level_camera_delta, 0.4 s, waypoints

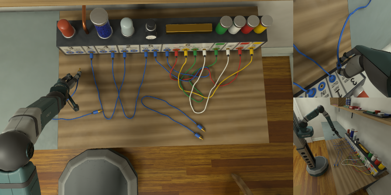R -302 1193 261, 55 49 67, -75 64 15, 0, tips 10 36 123, 25 55 125, 6 45 62. Base. Camera 1276, 1 99 13, 100 -1 0

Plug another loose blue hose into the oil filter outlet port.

R491531558491479486500t510518493i495481491m500500500 B500500500
